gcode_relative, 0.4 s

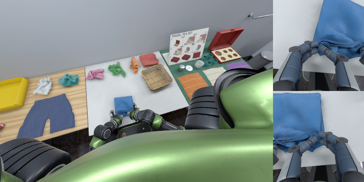R 288 -44 822, 50 0 -86, -4 -100 -3, 0, tips 0 -9 143, 12 8 145, -12 9 145. L 278 96 821, 50 0 -86, 5 -100 3, 0, tips 0 8 143, 12 -8 146, -12 -7 145. Base. Camera 90 -17 1603, 42 -12 -90, -27 -96 0

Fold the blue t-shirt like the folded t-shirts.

T1 G91 G1 X-2.0 Y-1.9 Z-0.2 A0.0 B0.0 C0.0 S24.8
T1 M100 (thumb) 0.0 -4.2 0.6
T1 M100 (index) 0.0 4.3 0.3
T1 M100 (middle) 0.0 4.0 0.7
T2 G91 G1 X-1.6 Y1.6 Z-0.1 A0.0 B0.0 C0.0 S24.1
T2 M100 (thumb) 0.0 4.3 0.7
T2 M100 (index) 0.0 -3.0 0.1
T2 M100 (middle) 0.0 -2.7 0.1
